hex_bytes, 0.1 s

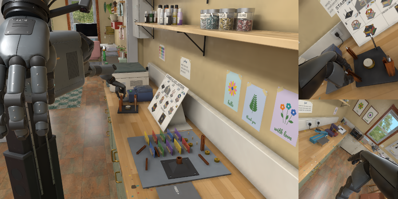R -161 130 334, -1 100 0, 19 0 -98, 96, tips 17 -13 122, 29 106 123, 6 107 125, -18 107 121. L -215 574 1742, 4 100 1, -93 4 -36, 3, tips 17 -32 124, 25 -59 125, 6 -45 63, -14 -43 56. Base. Camera 660, 0 32 95, 100 0 0

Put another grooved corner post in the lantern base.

800800800800800800000800800800800800800800800800800800800800800800800800800EF87FC80F8018017E7804800800800800800800800800800
